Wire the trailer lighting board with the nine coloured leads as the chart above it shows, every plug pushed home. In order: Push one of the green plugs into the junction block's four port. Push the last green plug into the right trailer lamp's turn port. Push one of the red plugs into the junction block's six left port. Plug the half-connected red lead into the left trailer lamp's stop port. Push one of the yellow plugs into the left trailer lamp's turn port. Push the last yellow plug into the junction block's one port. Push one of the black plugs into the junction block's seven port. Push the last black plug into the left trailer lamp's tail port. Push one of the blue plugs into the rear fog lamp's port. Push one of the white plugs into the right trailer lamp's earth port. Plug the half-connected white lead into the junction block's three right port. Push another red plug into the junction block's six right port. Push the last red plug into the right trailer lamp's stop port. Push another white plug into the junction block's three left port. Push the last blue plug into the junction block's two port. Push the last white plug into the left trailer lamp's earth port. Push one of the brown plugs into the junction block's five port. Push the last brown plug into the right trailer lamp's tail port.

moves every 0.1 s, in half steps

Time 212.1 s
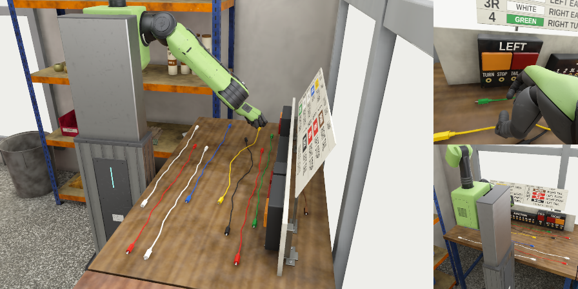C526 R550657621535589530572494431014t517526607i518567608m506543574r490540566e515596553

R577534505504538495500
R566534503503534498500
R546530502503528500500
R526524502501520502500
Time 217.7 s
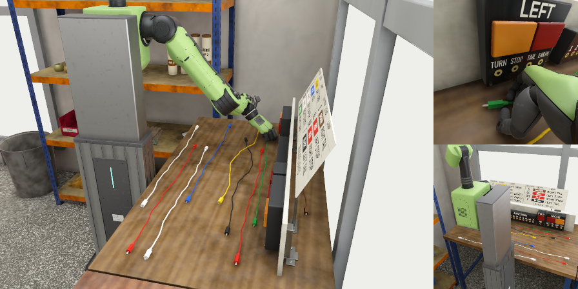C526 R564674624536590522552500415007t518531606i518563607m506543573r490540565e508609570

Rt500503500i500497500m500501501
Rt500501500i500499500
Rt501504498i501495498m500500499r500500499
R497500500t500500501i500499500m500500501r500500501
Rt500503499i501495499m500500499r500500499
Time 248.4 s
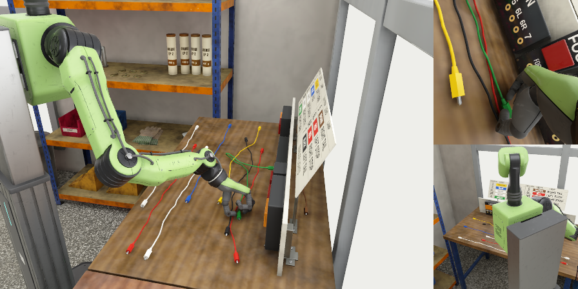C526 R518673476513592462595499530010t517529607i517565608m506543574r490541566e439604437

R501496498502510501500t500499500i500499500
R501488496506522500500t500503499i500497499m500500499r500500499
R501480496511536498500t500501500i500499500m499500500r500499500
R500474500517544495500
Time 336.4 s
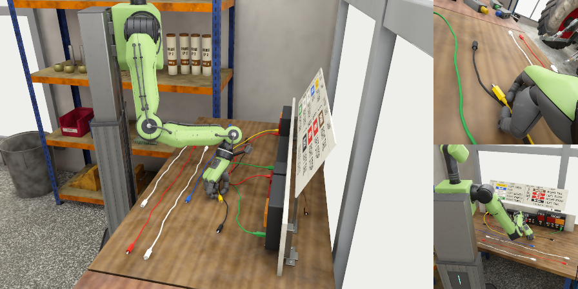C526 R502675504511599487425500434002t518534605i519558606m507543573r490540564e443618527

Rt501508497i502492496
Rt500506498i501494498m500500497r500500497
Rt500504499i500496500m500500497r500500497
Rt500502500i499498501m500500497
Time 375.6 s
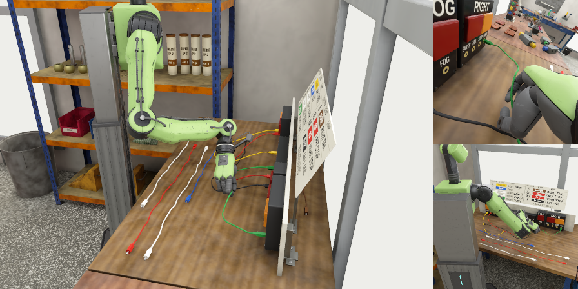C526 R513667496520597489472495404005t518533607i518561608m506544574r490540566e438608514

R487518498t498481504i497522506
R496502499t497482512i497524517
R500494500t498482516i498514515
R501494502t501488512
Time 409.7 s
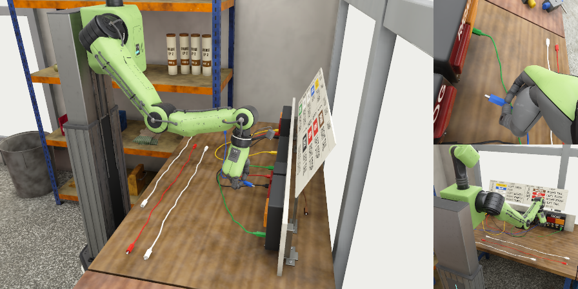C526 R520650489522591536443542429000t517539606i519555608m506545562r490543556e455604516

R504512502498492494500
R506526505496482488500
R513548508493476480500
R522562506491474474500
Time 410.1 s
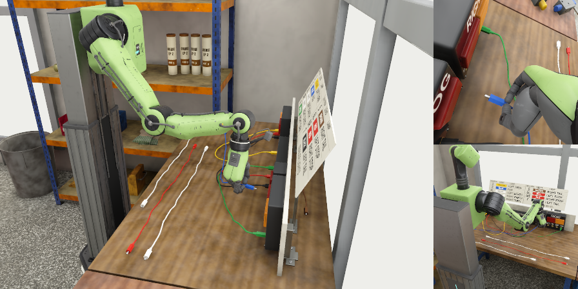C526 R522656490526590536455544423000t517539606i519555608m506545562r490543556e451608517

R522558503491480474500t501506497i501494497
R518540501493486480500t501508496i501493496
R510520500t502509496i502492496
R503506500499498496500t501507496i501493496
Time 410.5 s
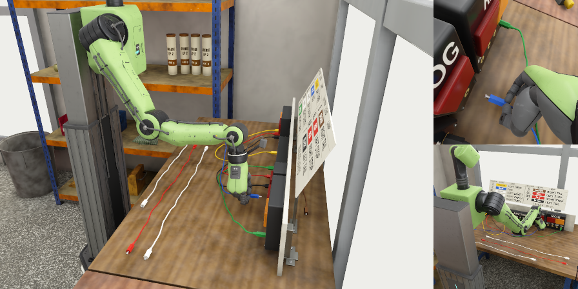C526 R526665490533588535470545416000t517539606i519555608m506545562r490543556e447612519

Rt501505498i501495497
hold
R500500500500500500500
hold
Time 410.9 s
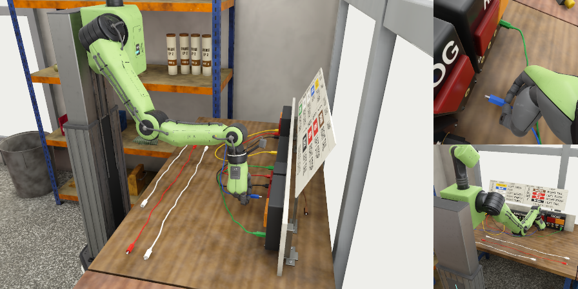C526 R526665490534587535470545416000t517539606i519555608m506545562r490543556e447612519

R509500498502498503500
R519500495504496505500
R525500493505494506500
R524500495504494509500
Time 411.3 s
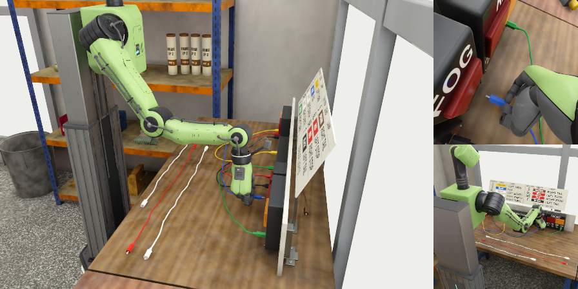C526 R529665489530588537471546416000t517539606i519555608m506545562r490543556e452608519

R519498495505496506500
R514496499504496505500
R510496500
R509498498
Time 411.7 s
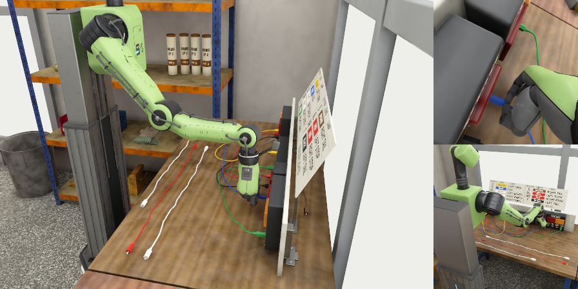C526 R533664489526588541471547417000t517539606i519555608m506545562r490543556e458603518

R508500497500500500500
R509498498
R509498498500500500500
R510498497t501506497i501494497
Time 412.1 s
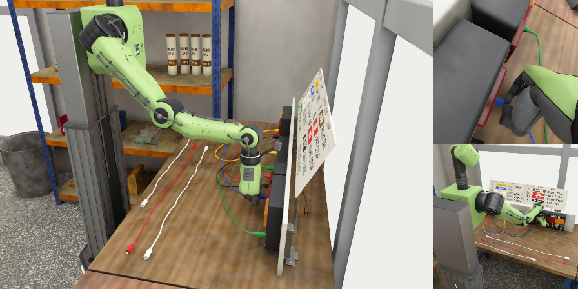C526 R534665489525588541471548417000t516539606i519555608m506545562r490543556e460601518

Rt502507496i501493496
Rt503509495i502492495
R504498499500500500500t503510495i502490495
R504498499t503511494i502489494
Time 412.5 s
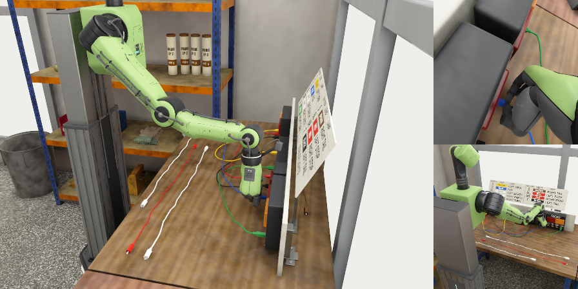C526 R534664488525587541471548417000t516540606i519555608m506545562r490543556e461600518

Rt503512493i502488493
hold
R509496498
R513496498500500497500
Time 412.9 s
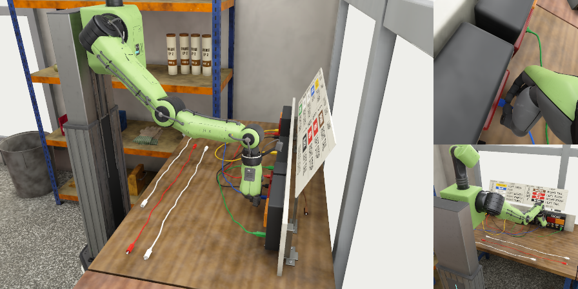C526 R535664488525587542471548417000t516540606i519555608m506545562r490543556e461599518

R516496498
R518494497
R522492496
R524492495499498496500
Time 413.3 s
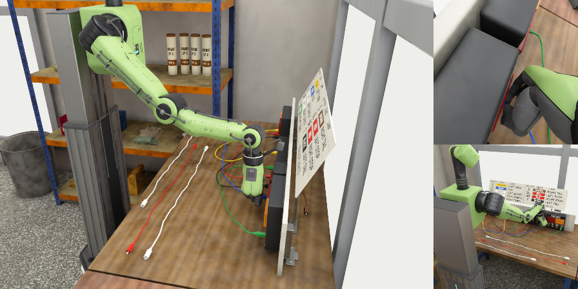C526 R536664488526587542471549417000t515540606i519555608m506545562r490543556e463597517

R520494497
R525492496
hold
hold
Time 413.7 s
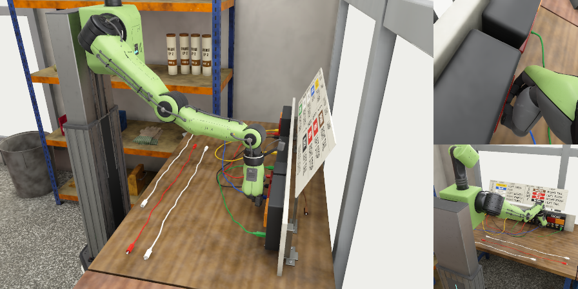C526 R536664488526587542471549418000t515540606i519555608m506545562r490543556e464596517

R513498497499498498500
R504502499500498500500
R500502500500500503500t504508495i502492495m500499503r500499502
R499502498t503500499i500499499m500498507r500497506
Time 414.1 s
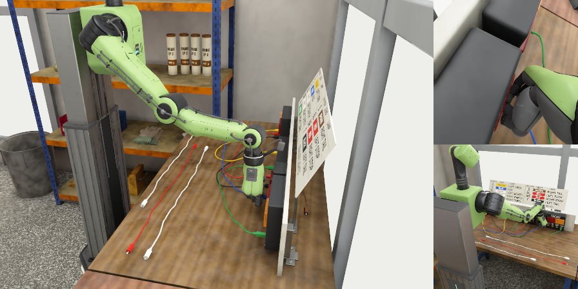C526 R536664488526587542471548417000t515540606i519555607m506545563r490543556e463597517

R500502500t502494501i499504500m500499507r500499507
Rt502494501i499505500m500499508r500499506
Rt501494501i499505500m500499504r500499505
Rt501496501m500499503
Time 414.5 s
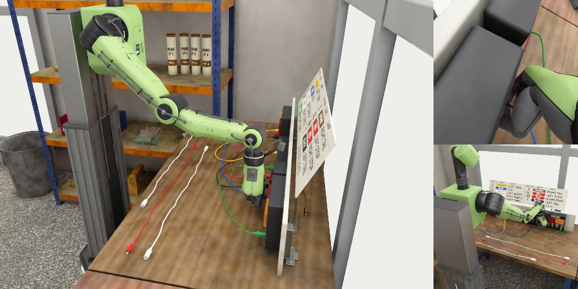C526 R536665488525587542471548417002t518534606i518560607m507543572r490541564e463597517

Rt500499500i500500501m500501502
Rt500501500i500499500
R497500500i500499500
hold
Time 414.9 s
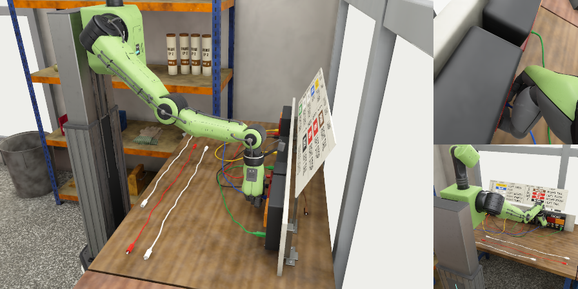C526 R536664488525587542471548417004t518533606i518560608m507544574r490540566e463597517

R499500498
hold
hold
hold
R493490500502508506500t500498500i500502500
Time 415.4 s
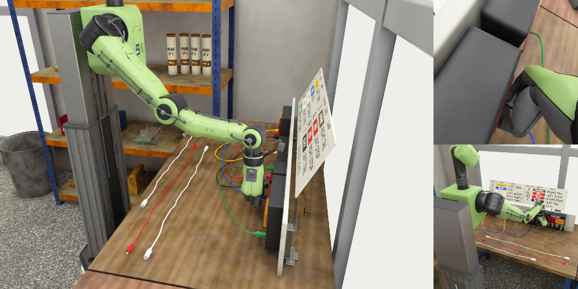C526 R536664488525587542470548418003t518534606i518560608m507544574r490540566e463597517

R484480499505516514500
R471472492510528523500
R455468481510536530500t500499500
R439470469507544532500
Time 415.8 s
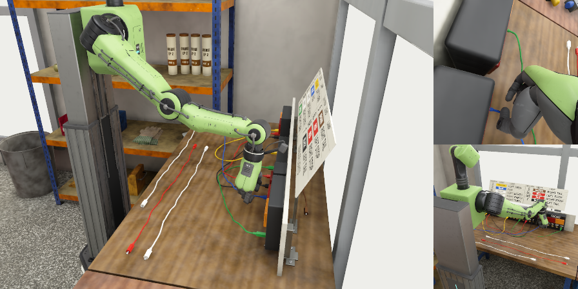C526 R528658485519589542445545430006t518532606i518562608m507544574r490540566e466592515

R427476457503546533500
R417484447500548533500
R414488443496548531500
R412496441493546528500
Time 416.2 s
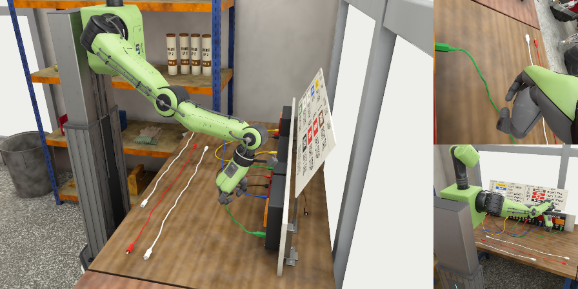C526 R511656474513593535416529455006t518532606i518562608m507544574r490540566e465587507

R410500441489544526500
R409502443488542524500
R408506445485540524500
R408510445484538522500
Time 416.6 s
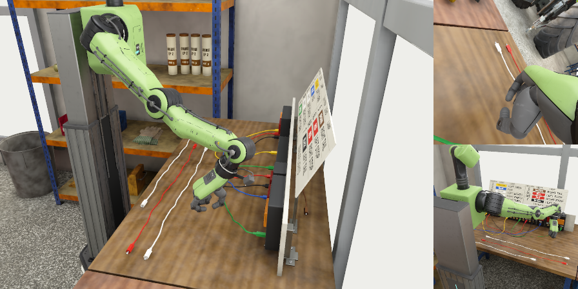C526 R491657461505597524402510481006t518532606i518562608m507544574r490540566e460586500

R409512446480536520500
R408512449477534520500
R408514452475534519500
R408518455472534519500
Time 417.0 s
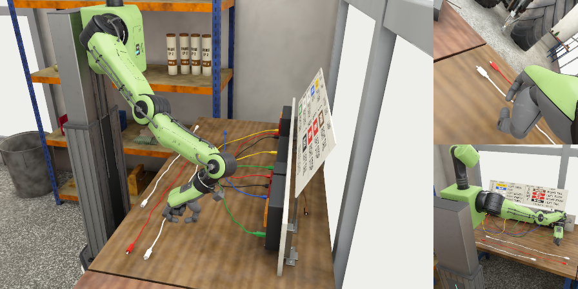C526 R472660449495600506400495507006t518532606i518562608m507544574r490540566e451590494

R409520456468532517500
R418524462464528515500
R430526470460526510500
R455524484465518507500
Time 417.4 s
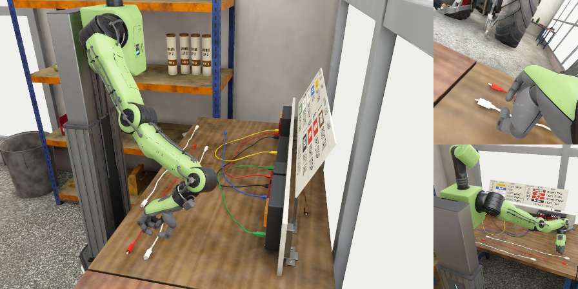C526 R455665441485597482405490530006t518532606i518562608m507544574r490540566e441596492

R476518495474510502500
R493510500486504501500
R498504501
hold
R500500500500500500500
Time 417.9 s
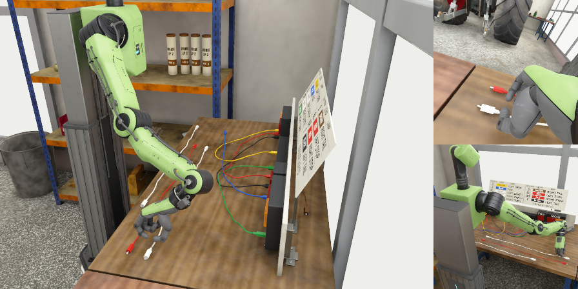C526 R453667440484595474406493533006t518532606i518562608m507544574r490540566e437600493

R500502500
R499512496500496497500
R499522488499492496500
R498528487500492493500
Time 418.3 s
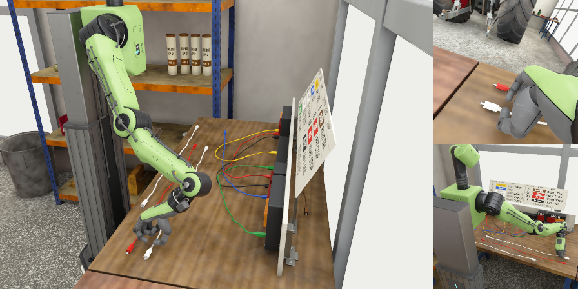C526 R453670439487595473405496530006t518532606i518562608m507544574r490540566e437600493

R498530487500492493500
R500526493498494494500
R499520498
R500510500499498498500
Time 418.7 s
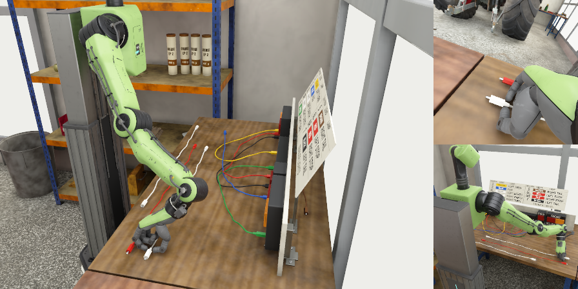C526 R453674437492596472404500527006t518532606i518562608m507544574r490540566e437601493

hold
R500504500500500500500
Rt500504500i500496500
Rt500502499i500498499
Rt500507497i501493497m500500497r500501498
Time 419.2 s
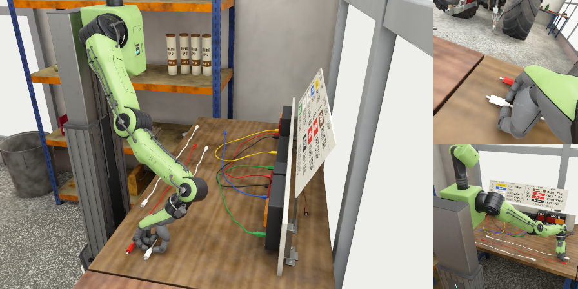C526 R453675437492595471404500526003t518534606i518560607m507544574r490540566e437601493

Rt501511495i502490495r500500497
Rm500500497
Rt501506498i501495498m500500497r500500497
Rt500502500i500498500m500500497r500500497
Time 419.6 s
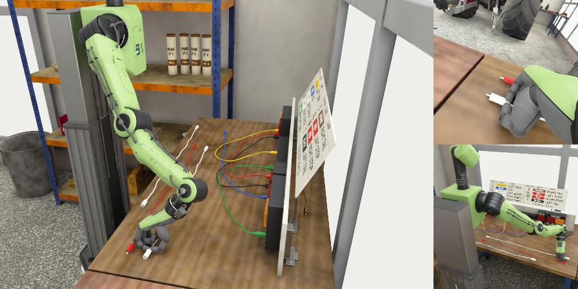C526 R453675437492596472404500526000t518539604i519556605m507544571r490540563e437601493

R500502500i500498500m500500497
R500502500m500500497r500501497
Rt500504499i500496499m500500497
Rt501505498i501495498m500500497r500501497
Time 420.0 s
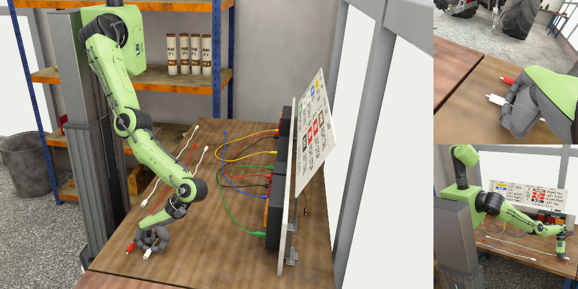C526 R453675437492596472404500527000t518539604i519556606m507544567r490541559e437601493

Rt501507497i501494497m500500497
Rt501508497i502492497r500501498
Rt501509496i502491496m500501498
Rt501510496r500501499
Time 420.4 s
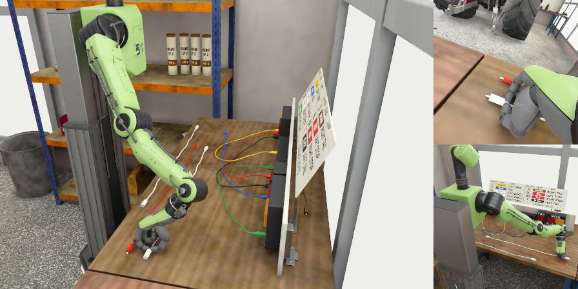C526 R453675437492596472404500527000t518540604i520556606m507544563r490542557e437601493

Rt501510495i501490495r500501499
R500500500i500490495
R503484498507498502500
R510462497514494505500
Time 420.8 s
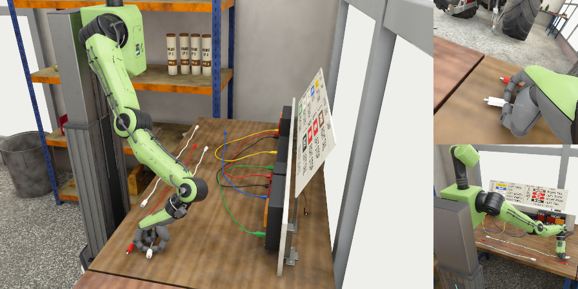C526 R453674437492596473403499526000t517540605i521555607m507545563r490543556e437600493

R530440500522486503500t502507497i500493497
R549432508530476500500t502504498i501496498
R569438518531468494500t502504498
R582452525527462489500i500495498
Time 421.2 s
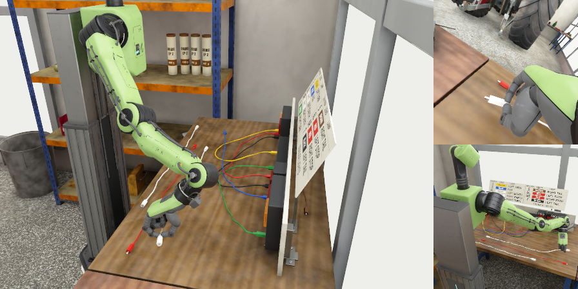C526 R463661439495599491401496509000t517539605i520556607m507545563r490543556e441596491

R589466535523458485500
R591476541519456483500
R592484545515454481500
R590490549513454480500
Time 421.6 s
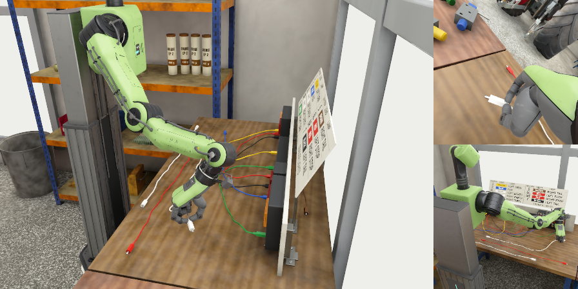C526 R483655448507600506403509478000t517539606i519555608m507545563r490543556e446596495

R588496553511454479500
R586500557510452480500
R585506559507450477500
R583510560503450475500
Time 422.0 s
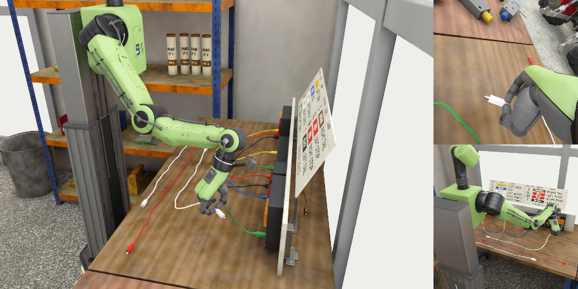C526 R501655460518597518419525447000t517539606i519555608m507545563r490543556e448601502

R578516556501450474500
R572524551498452474500
R562530538494456472500t501506497i501494497
R551534527489460473500
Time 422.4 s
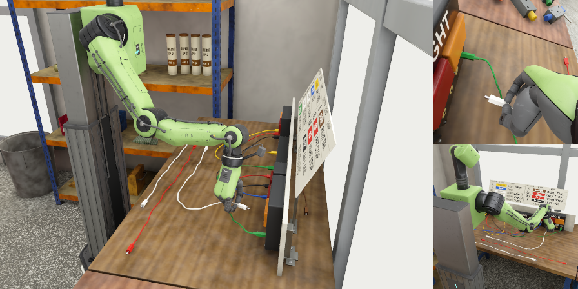C526 R516660471528593525449537422000t517539606i519555608m507545563r490543556e447606509

R535530513490468477500t501507496i501493496
R522522506492480483500t502509496i501492496
R511514502496490491500t502507497i501493497
Rt501505498i501495498
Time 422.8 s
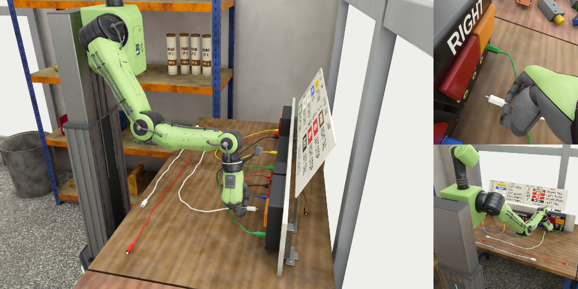C526 R522664473535590525468537413000t517539606i519555608m507545563r490543556e444610512

Rt501506497i501495497
hold
hold
hold
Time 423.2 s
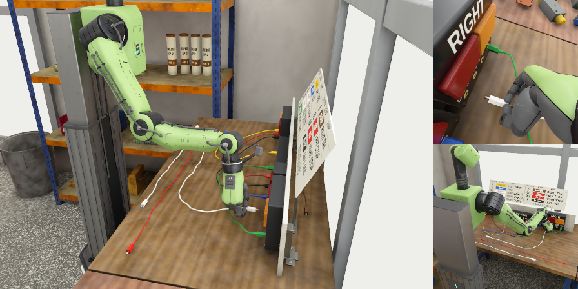C526 R522665473535590525468537413000t517539606i519555608m507545563r490543556e444610512

hold
R501500502
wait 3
R510500497501498502500
R520502493504496505500
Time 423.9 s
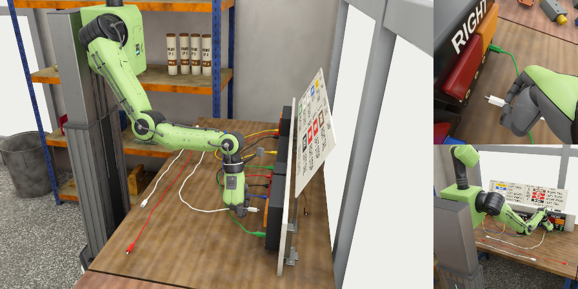C526 R523665472534590526468538413000t517539606i519555608m507545563r490543556e445609512

R527500492505496506500
R526498495506496505500
R522496499505496504500
R513496500
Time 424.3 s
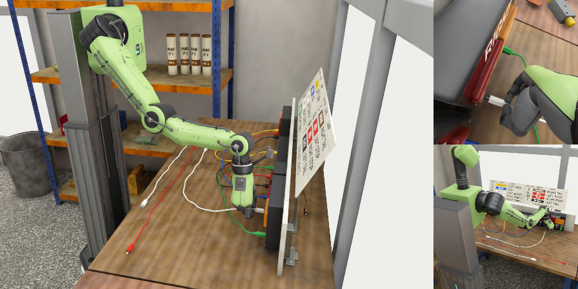C526 R528665472530590531469540414000t517539606i519555608m507545563r490543556e454603511

R509496498
R508498497
R509500498501500502500
R509500498
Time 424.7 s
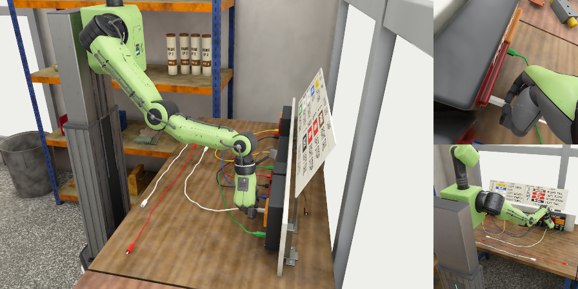C526 R530665471530590532469541414000t516539606i519555608m507545563r490543556e456600511

R509498498500500500500
R509496498i501494497
R509496498t503508496i502493496
Rt503509495i502492495
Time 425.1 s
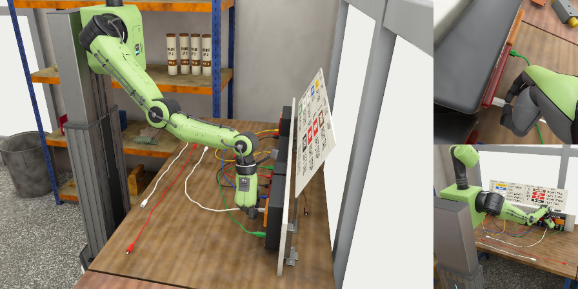C526 R531664471530590533469541414000t516539606i519555608m507545563r490543556e458598511

R507500500500500500500t503510495i502490495
Rt503511494i501489494
Rt503512493i501488493
R507494500
